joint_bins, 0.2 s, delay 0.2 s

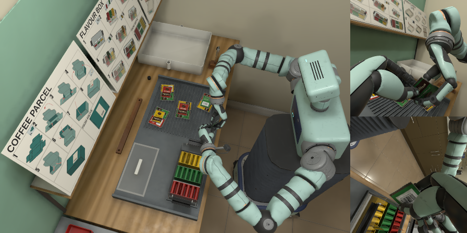R joints 94 42 -54 96 133 -84 -58, 499 41 219, 41 34 -84, -78 61 -14, 0, tips 13 34 104, 18 44 105, 3 45 105. L joints 63 60 -35 102 144 -54 22, 512 70 252, -43 -77 -47, -77 59 -26, 0, tips 12 -33 105, 18 -45 106, 3 -45 106. Torso joints 155. Base. Camera 655 699 1343, 1 -52 -85, -100 -7 2

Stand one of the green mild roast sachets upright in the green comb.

128 128 128 128 128 128 128 3 128 125 129 128 130 128 128 129 128 129 128 128 128 128 128 129 0 128 128 128 128 129 128 128 129 127 128 128 128 128
